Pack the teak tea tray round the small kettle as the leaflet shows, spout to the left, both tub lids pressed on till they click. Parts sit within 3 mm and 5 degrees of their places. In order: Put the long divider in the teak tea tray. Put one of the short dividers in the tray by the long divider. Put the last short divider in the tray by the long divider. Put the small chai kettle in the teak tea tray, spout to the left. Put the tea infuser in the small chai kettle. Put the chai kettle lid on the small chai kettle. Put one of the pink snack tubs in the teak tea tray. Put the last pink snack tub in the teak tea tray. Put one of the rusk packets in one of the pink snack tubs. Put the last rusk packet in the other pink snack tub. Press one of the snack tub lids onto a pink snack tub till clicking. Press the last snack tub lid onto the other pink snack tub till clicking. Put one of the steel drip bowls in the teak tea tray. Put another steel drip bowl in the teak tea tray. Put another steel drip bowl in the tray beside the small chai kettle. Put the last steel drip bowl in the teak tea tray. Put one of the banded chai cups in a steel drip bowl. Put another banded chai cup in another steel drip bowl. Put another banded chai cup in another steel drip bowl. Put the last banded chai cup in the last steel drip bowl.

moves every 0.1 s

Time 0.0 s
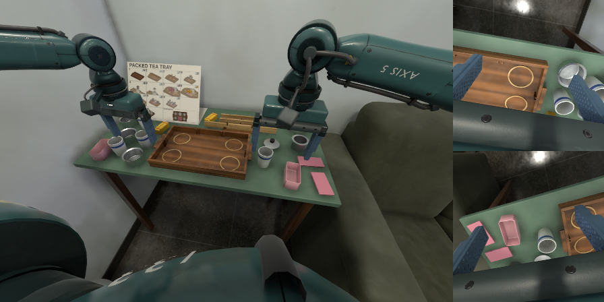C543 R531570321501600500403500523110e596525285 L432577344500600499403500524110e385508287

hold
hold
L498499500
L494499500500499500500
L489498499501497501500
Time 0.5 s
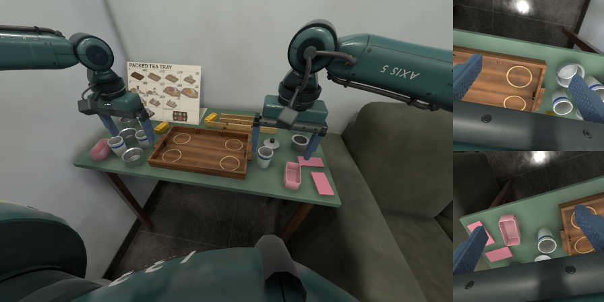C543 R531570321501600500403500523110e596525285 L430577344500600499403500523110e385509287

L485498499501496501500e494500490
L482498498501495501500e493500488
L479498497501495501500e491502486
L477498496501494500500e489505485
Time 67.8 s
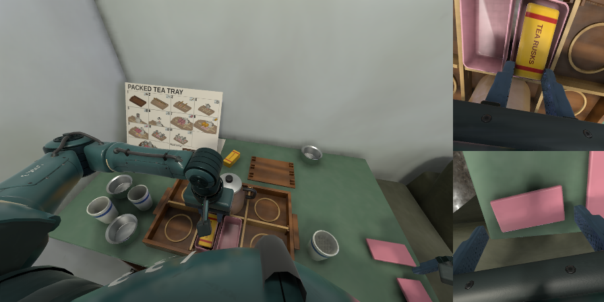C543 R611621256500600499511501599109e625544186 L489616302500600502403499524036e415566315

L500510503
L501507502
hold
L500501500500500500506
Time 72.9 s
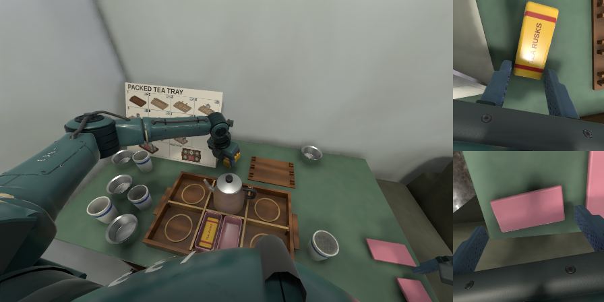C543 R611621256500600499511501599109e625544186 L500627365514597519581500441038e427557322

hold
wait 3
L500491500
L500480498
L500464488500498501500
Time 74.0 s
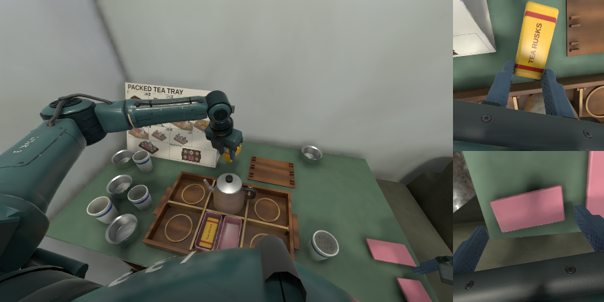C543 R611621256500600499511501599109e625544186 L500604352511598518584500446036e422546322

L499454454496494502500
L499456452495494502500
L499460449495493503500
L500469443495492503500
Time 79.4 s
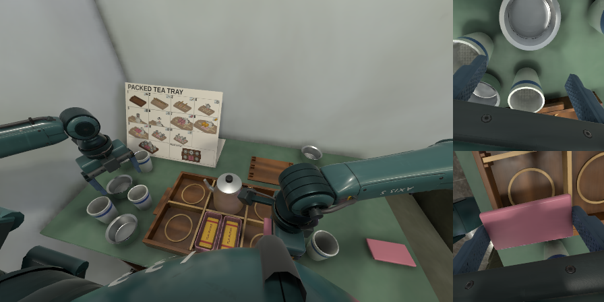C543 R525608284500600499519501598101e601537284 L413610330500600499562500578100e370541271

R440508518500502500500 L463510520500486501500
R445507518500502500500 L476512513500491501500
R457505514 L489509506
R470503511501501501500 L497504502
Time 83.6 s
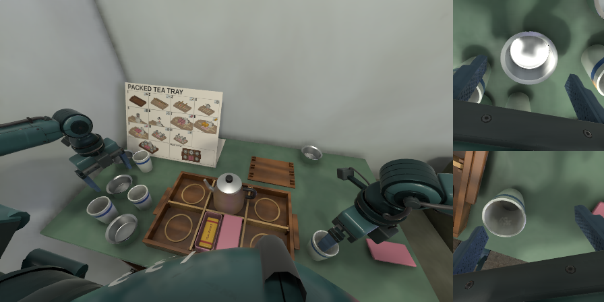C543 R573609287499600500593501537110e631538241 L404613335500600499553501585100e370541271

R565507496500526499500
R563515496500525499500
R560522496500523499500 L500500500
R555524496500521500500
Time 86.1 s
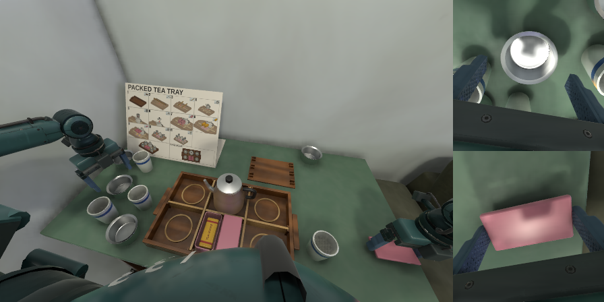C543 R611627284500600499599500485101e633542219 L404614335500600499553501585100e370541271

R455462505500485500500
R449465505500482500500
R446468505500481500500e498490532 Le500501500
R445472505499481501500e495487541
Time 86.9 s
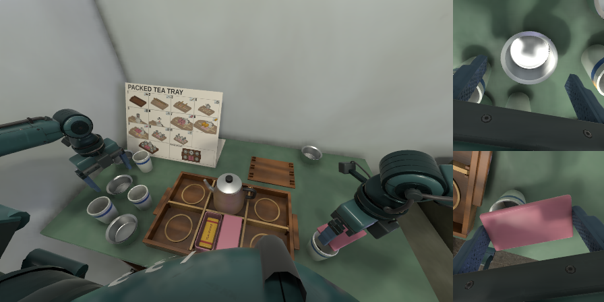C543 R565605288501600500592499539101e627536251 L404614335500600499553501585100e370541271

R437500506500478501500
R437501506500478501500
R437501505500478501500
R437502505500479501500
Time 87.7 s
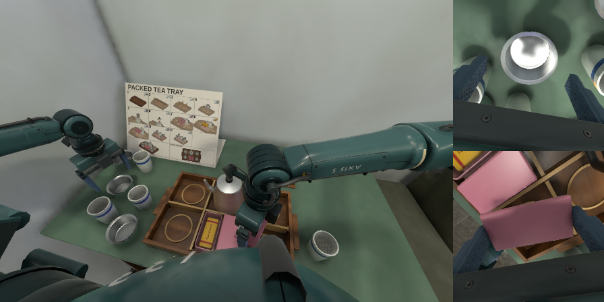C543 R513606293501600500551500586101e586536292 L404614335500600499553501585100e370541271

R441504505500480501500
R446506505500481501500
R458508504501485501500
R473510503501490501500
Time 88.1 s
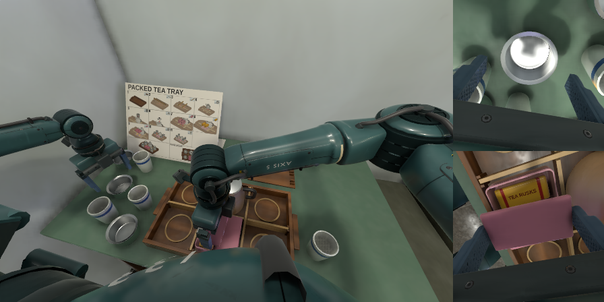C543 R491608295501600500527500596101e564540298 L404614335500600499553501585100e370541271

R487507502
R496503501
R500500501500500500500
R501500500
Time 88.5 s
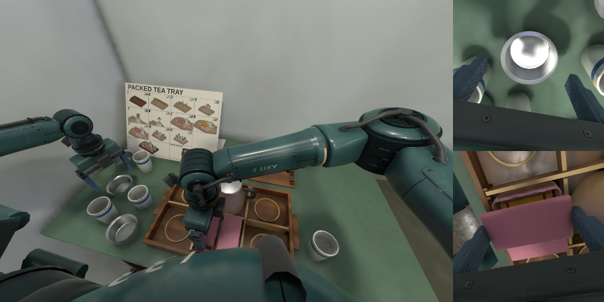C543 R487610295500600500523500597101e561541298 L404614335500600499553501585100e370541271

R501502500 L500502500500500500496
R501509500 L500513500
R501517500 L501524500
R500518500 L501526500
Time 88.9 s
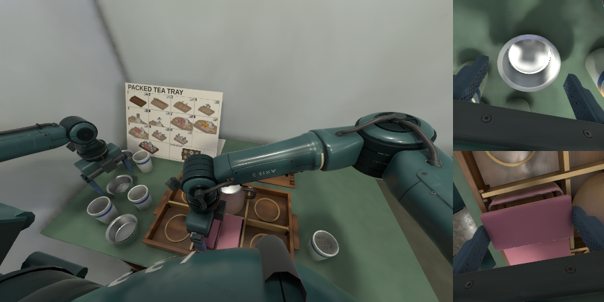C543 R488615295500600500523500597101e561543298 L405620335500600499553501585096e371541272

R500514500 L500520500
R500510500 L500511500
R500508500 L500504500501500500483
R500507500 L500500500
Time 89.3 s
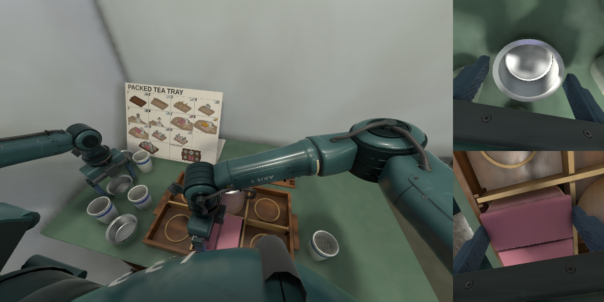C543 R488619295500600500523500597101e560545298 L405624335500600499553501585089e371542274

R500507500 L500499500500500500500
R500508500
R500511500
hold
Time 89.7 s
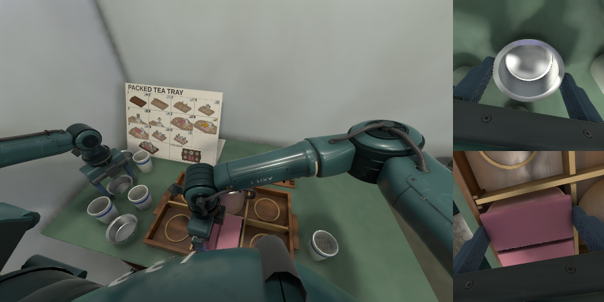C543 R487620296500600500523500597101e560546299 L405624335500600499553501585082e371542274

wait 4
L499500501
hold
hold
hold
R501505500
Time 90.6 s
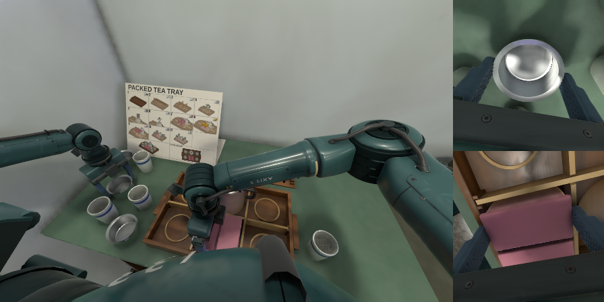C543 R487620296500600500523500597101e560546298 L404624335500600499553501585082e371542274

R501502500500500500510
R501501500
hold
hold
L500499500
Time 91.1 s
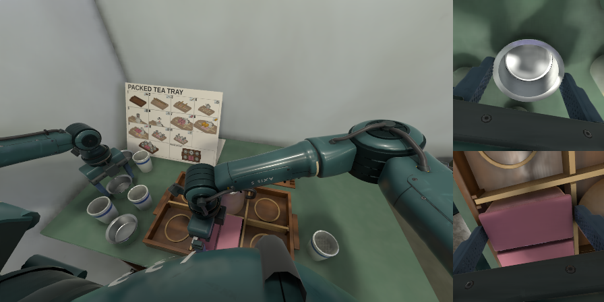C543 R488620295500600500523500597110e560546298 L405624335500600499553501585082e371542273

L500492500
R500498500 L502481499
R500491500 L508464497
R501480500 L515450494
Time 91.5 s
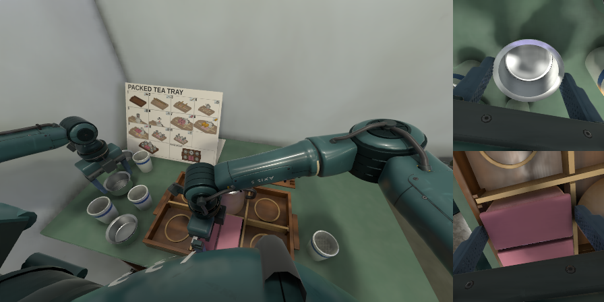C543 R488618295500600500523500597110e560545298 L406616334500600499553501585082e371541271

R504462503500502500500 L524446490
R509448507500504501489 L533452486
R520446515500509502500 L545470481499499500500
R532455524500515503500 L555489478
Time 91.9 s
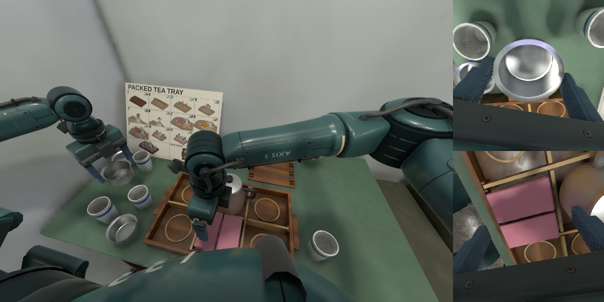C543 R492600299499600501529500596099e567536298 L419597329499600500553501585082e371540272

R542476533501520504500 L560499476500499500500
R548496538502523504500 L561501476
R552508540503524504500 L561501476500499499500
R553512541503525504500 L561502476499499499500
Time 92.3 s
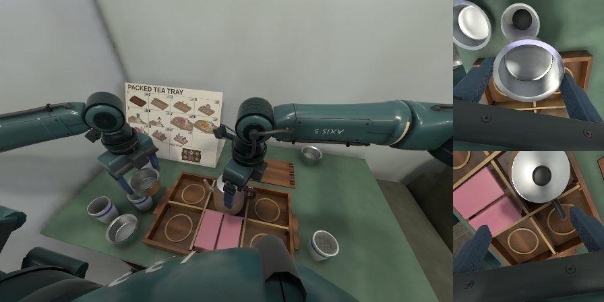C543 R508594311494600504554500584099e587534292 L441597320499600500552500585082e377542286

R552513540504524504500 L560502476e534493550
R552514540504524503500 L560502476e542490552
R553513541504524502500 L560501477500499500500e550493551
R553513541504525502500 L560503475500498499500e558501548
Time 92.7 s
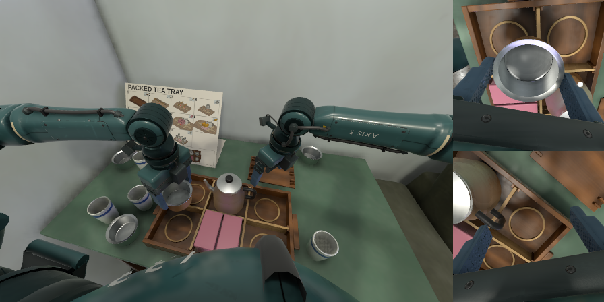C543 R533600330491599512582500557099e601538284 L469597309499600500551501586082e394540307

R553512541505525502500 L560502476e563501543
R553513540506524502500 L560502476499499499500
R553513540506524502500e510504492 L560502476
R554513540505524501500e505504495 L560504476500499500500
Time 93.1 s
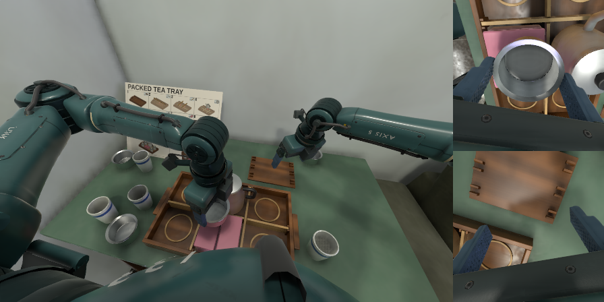C543 R555605347494597522597500525099e607541279 L494598299499600499550501587082e422540322

R554511541506524500500 L560505476
R553512540506524500500 L559507476500499499500
R552512538505523499500 L551519479
R548511536505522499500 L541530484
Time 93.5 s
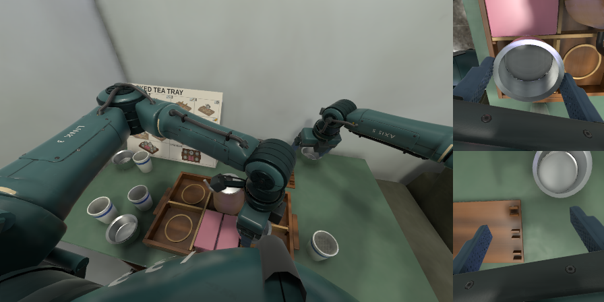C543 R577611363503596529600499491099e606544280 L517603289499600500549501587082e451544325

R537508529504518499500 L528532490
R526506520503512499500 L517525495
R512502510502506499500 L507514498
R503501503
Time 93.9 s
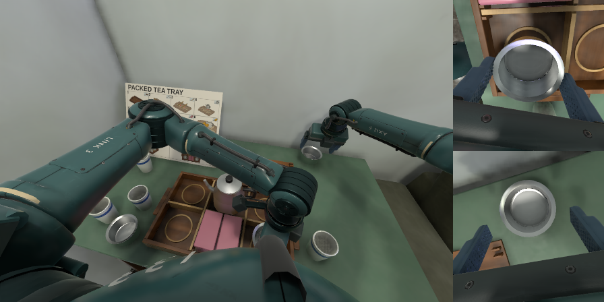C543 R590614372510594532596499472099e602547283 L525613286500600500549500587082e461550323

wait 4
L500500500
R499500500
hold
hold
hold
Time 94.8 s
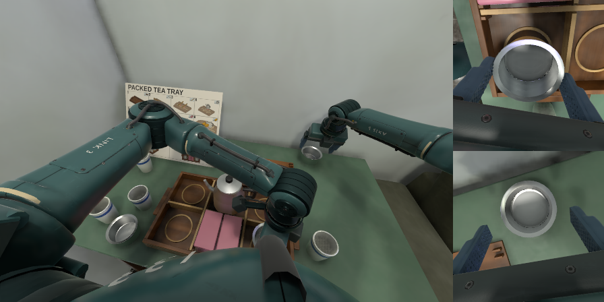C543 R589614372510594532596499472099e602547283 L525613286500600500549500587082e460550323

L500509500
L500517500
L500519500
L500516500
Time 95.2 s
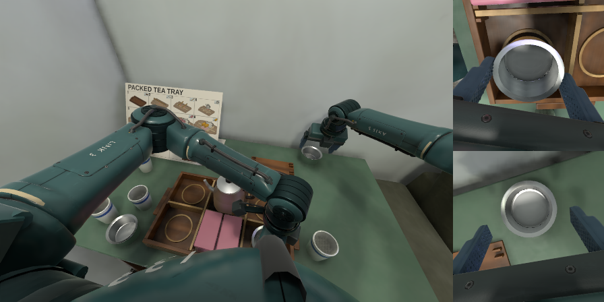C543 R589614372510594532596499472099e602547283 L525619286500600500549500587082e461553323

L500511500
L500508500
hold
L500501500500500500510
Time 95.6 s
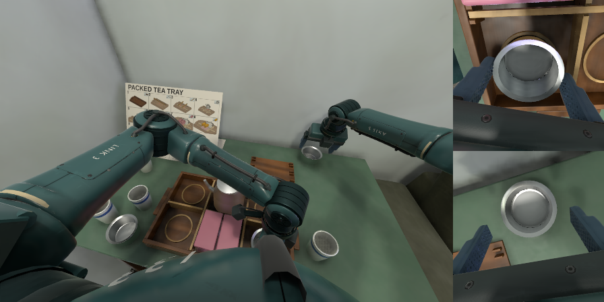C543 R589614372510594532596499472099e602547283 L525622286500600500549500587082e461555322

hold
hold
hold
L500499500
L500491500
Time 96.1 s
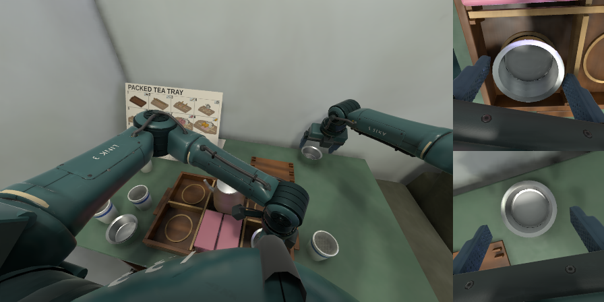C543 R589614372510594532596499472099e602547283 L525622286500600500549500587092e461555322

L497483501500501500500
L479478503499504499500
L459479505499507498507e454484509
L444486507498509497500e439485505
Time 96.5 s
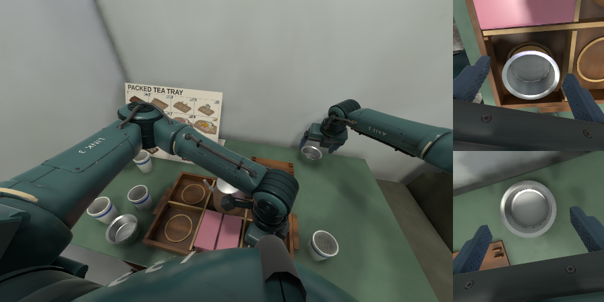C543 R589614372510594532596499472099e602547283 L520615287501600499552500586092e451550325

L439495508498510498500
L439499511498510498500
L440500515498510497500
L442500522497510497500
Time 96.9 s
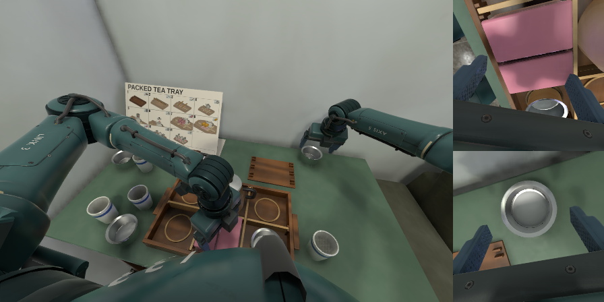C543 R589613372510594532596499472099e602547283 L492612292505600495565500576099e420546321

L444500528497510498500
L444500527498510499500
L442501522498510499500
L439501514498509498500
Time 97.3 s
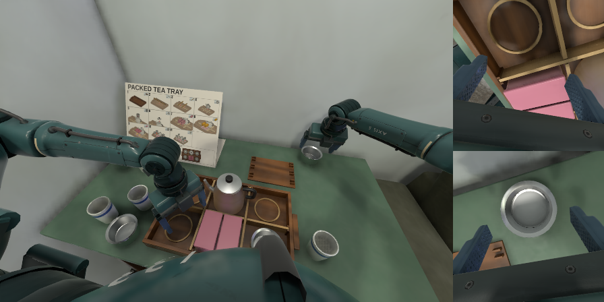C543 R589613372510594532596499472099e602547283 L469612302508599490575501566099e391544304

L437501508498508498500
L437501499498509499500
L437501493498509499500
L440501487497510499500
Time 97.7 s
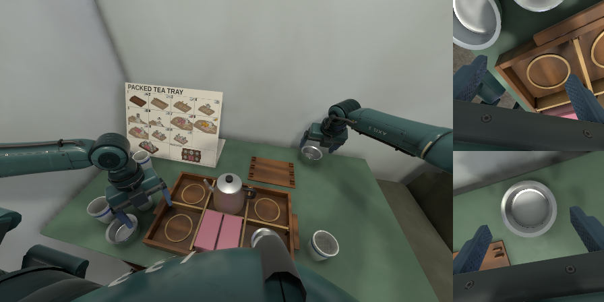C543 R589613372510594532596499472099e602547283 L443613302510599486582500557099e372542276

L445501485497509499500
L457501490498507500500e492498456
L470501497499505500500e497500473
L485500500499503500500e500501488
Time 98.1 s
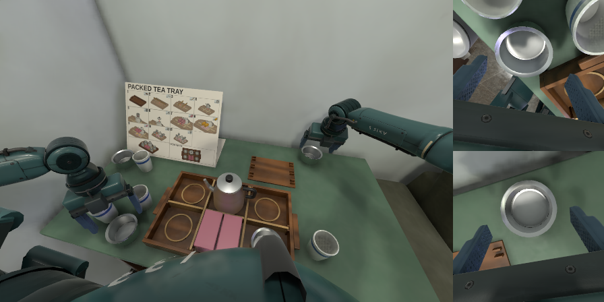C543 R589613372510594532596499472099e602547283 L425612299510598482588500548099e367540257

Le501501497
L499500501
hold
L500500500
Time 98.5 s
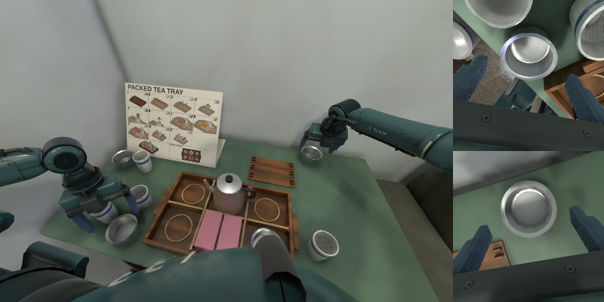C543 R589613372510594532596499472099e602547283 L423613299509598482588500547099e367541256

hold
hold
hold
L501500499
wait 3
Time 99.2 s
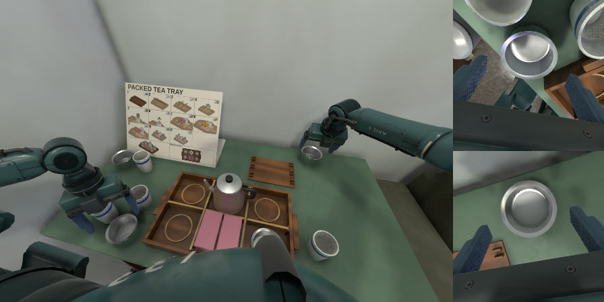C543 R589613372510594532596499472099e602547283 L423613298509598482588501547099e367541256

L502513497500501500496
L504525494
L503527495500500500500
L501521498
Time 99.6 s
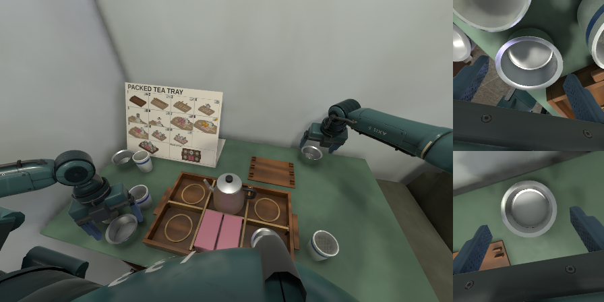C543 R589613372510594532596499472099e602547283 L424622297509598481588501547095e368541259

L500512500
L500504500
hold
L500499500500500500483
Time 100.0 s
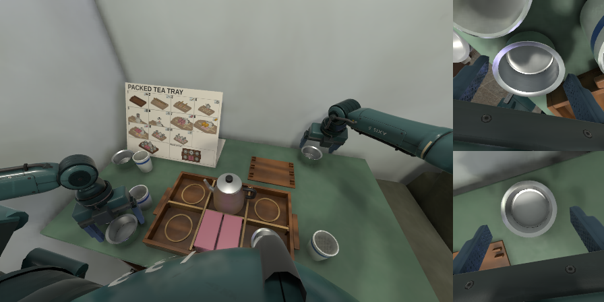C543 R589613372510594532596499472099e602547283 L424624296509598482588501547095e368541260

hold
L500500500
hold
L500499500
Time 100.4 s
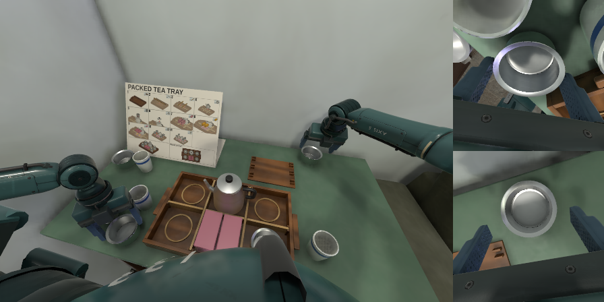C543 R589613372510594532596499472099e602547283 L424623297509598482588501547083e368541260

L500491500
L502481500
L510468501500501500500
L521461503500503500500
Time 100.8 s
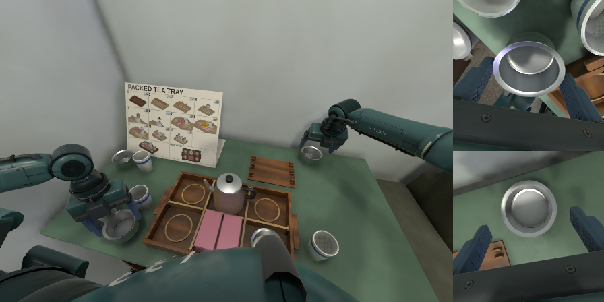C543 R589613372511594532596499472099e602547283 L427614297509598482589501546083e368540259

L534466507500506500500
L545477509500507500500
R500500501 L553489507499508500500
L555497503500508499500e527499565
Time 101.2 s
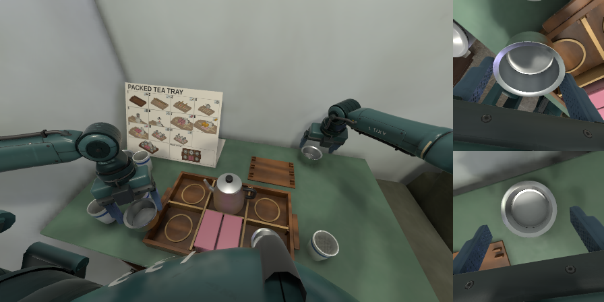C543 R589613372511594532596499472099e602547283 L446606300506598480593501536083e373541277

L551506501500508499500e531498559
L543513501500506499500
L530518501500504500500
L517517501500502500500
